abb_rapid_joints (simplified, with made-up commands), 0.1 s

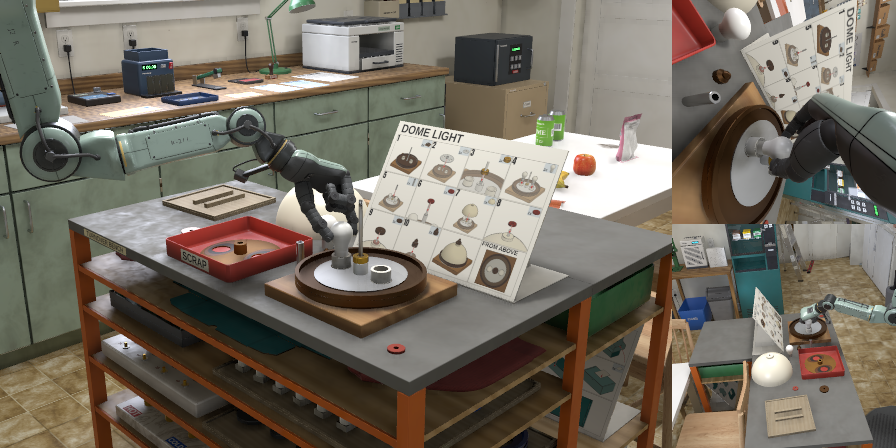R joints 4 2 97 -17 -51 -30, 630 -104 119, 19 -58 -79, 95 32 0, 23, tips 19 27 149, 20 85 150, 8 54 75, -13 52 67. Torso joints 836. Base. Camera 147 -1456 606, 32 90 -31, 94 -33 -1
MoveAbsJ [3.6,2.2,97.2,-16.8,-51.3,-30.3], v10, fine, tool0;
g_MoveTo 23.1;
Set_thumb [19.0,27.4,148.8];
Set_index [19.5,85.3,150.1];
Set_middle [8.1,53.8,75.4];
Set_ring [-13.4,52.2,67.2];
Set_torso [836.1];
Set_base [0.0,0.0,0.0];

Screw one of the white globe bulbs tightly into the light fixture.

MoveAbsJ [-0.8,5.0,93.7,-30.2,-57.0,-12.3], v600, fine, tool0;
g_MoveTo 8.5;
Set_thumb [20.9,39.2,146.5];
Set_index [21.2,73.3,147.5];
Set_middle [8.1,53.8,75.3];
Set_ring [-13.4,52.3,67.2];
